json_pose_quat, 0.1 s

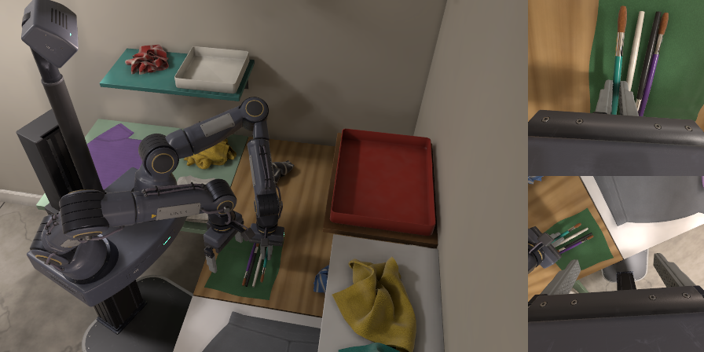R 444 41 1064, 0 0 -100, 0 -100 0, 110. L 429 258 793, 5 -13 -99, -92 -40 0, 10. Base. Camera 998 -572 2154, -41 59 -70, 84 55 -2
{"right": {"position": [0.444, 0.041, 1.064], "rotation": [0.001, 1.000, 0.000, 0.000], "gripper": 0.110}, "left": {"position": [0.429, 0.258, 0.793], "rotation": [0.040, 0.835, -0.545, 0.057], "gripper": 0.010}, "base": [0.000, 0.000, 0.000]}

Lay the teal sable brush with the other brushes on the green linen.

{"left": {"position": [0.429, 0.253, 0.792], "rotation": [0.041, 0.822, -0.565, 0.056], "gripper": 0.008}}
